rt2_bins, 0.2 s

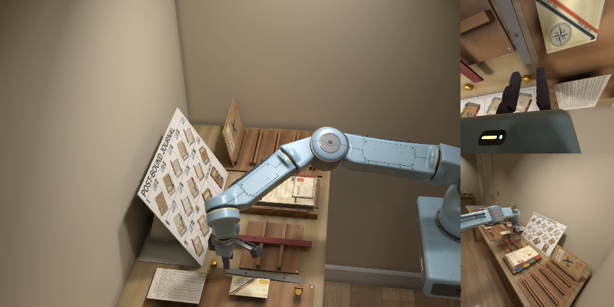R 710 218 49, -1 1 -100, 7 100 1, 27. Base. Camera 455 1249 1240, 17 -78 -61, -98 -17 -5

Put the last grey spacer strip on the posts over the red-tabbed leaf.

0 127 125 123 128 128 130 159 128 128 128
